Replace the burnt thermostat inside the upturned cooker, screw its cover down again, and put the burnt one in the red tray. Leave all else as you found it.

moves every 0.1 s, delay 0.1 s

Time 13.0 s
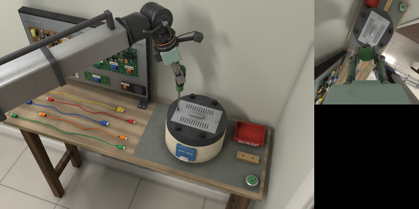C547 R518669438532594508524500403032e479618420

R501503500500430500500
R502503500500429500500
R502503500500427500500
R502503501501425500500
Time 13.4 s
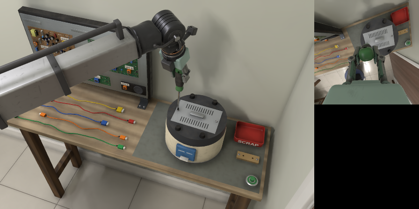C547 R518669438517595528586500449032e487618410

R501503501501424500500
R501503501501424500500
R501503502500423500500
R501503501500423501500
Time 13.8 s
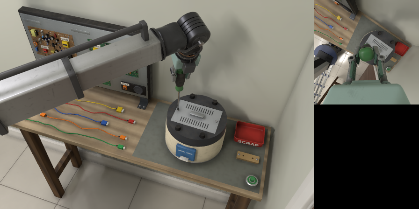C547 R519669438490595531595500532032e502618410

R501503501500423501500
R502503501500424501500
R502503501500435501500
R501503501500458501500
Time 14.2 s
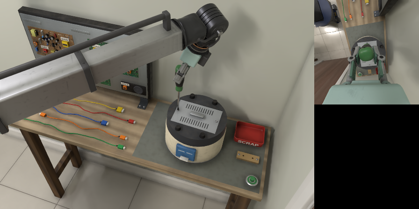C547 R519669438470595511535500594032e514617421

R501503500501479500500
R500503500501493500500
hold
hold
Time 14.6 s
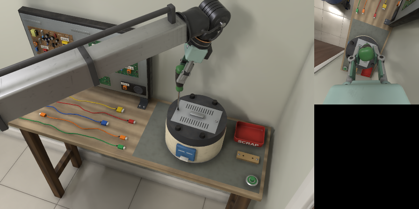C547 R519669438467594500499500600032e516618427

R500498500500505500500
R500494500500513500500
R500492499500532500500
R499493499501551500500
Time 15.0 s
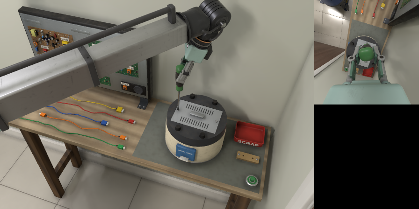C547 R520669439467594502507500600032e516617426

R498497498501566500500
R498499498501572500500
R498499499500574500500
R498499499500574501500
